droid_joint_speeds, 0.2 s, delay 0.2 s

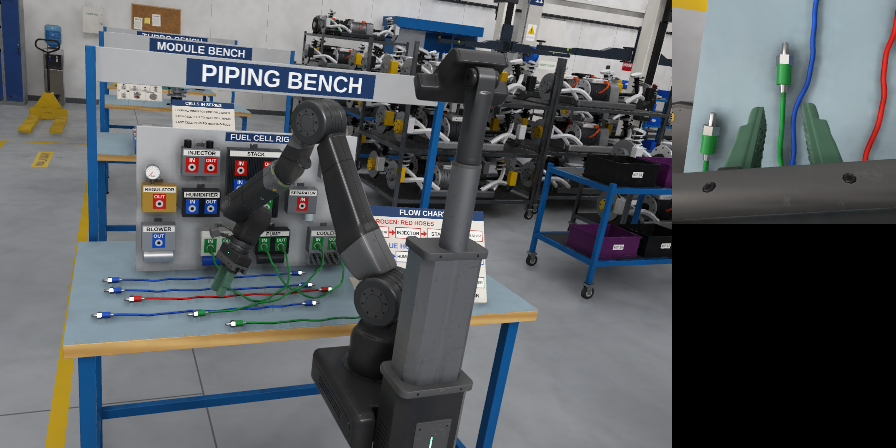R joints -37 39 91 34 45 -90, 435 322 74, -10 41 -90, 97 24 0, 30. Torso joints 489. Base. Camera -1044 588 753, 89 -35 -30, -34 -94 11

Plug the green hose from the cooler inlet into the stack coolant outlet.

[-0.19, 0.03, 0.06, -0.10, -0.28, 0.48, 0.79, 0.000, 0.000, 0.000, 0.00]
